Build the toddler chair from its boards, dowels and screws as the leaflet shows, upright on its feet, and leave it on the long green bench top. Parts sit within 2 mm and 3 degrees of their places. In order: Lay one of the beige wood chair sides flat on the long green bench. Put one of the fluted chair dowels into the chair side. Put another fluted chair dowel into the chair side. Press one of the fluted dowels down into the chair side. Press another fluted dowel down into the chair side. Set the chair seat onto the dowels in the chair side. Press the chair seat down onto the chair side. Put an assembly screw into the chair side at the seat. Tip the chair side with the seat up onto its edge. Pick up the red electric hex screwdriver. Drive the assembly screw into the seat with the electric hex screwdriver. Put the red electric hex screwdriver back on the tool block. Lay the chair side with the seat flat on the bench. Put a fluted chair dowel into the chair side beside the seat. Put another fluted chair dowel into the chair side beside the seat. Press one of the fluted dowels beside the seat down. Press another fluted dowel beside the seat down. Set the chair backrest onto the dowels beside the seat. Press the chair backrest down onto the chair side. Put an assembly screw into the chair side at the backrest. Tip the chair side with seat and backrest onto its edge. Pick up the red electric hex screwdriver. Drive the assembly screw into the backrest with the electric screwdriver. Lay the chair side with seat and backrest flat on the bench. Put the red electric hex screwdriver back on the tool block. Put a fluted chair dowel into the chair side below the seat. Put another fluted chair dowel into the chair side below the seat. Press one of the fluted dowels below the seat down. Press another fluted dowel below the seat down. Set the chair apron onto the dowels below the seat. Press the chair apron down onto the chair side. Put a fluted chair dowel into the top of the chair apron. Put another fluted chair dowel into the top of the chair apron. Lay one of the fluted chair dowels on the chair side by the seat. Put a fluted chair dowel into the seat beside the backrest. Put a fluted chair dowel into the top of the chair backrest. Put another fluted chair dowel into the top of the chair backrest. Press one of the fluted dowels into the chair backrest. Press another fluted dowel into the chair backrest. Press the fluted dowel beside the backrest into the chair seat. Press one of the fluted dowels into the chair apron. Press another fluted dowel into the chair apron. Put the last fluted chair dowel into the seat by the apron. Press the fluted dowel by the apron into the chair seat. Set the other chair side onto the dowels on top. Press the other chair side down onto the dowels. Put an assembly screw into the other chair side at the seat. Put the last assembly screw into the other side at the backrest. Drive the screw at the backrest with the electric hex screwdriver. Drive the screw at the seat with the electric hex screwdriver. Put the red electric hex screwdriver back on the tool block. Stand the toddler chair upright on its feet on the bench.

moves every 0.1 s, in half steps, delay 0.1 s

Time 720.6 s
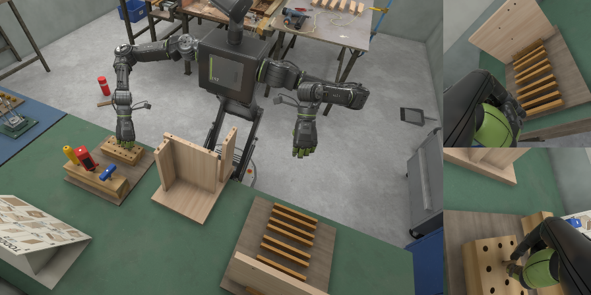C551 R406724428476597491536500407000t515538624i516556626m506544566r490542559l478541553e393671528 L577675386510599499517499599000t521456581i518453624m506457574r491460566l478461560e641652442

R525438491m500500498r500501498l500501498
R543430483m500500499
R556424477e497488460
R562422475e499488450
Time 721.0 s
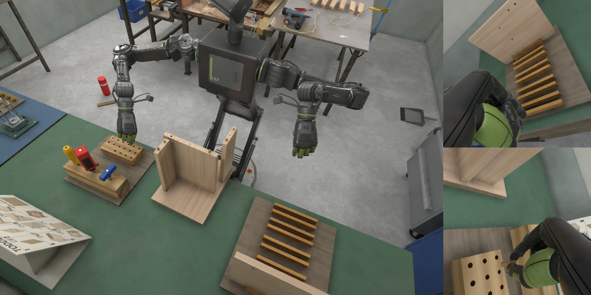C551 R413710426476597491536500407000t515538624i517556626m506545564r490543556l478542551e392668524 L577675386510599499517499599000t521456581i518453624m506457574r491460566l478461560e641652442

R564422476e502488441
R564424476e505486433
R564422476e506478431
R564422476e509476428
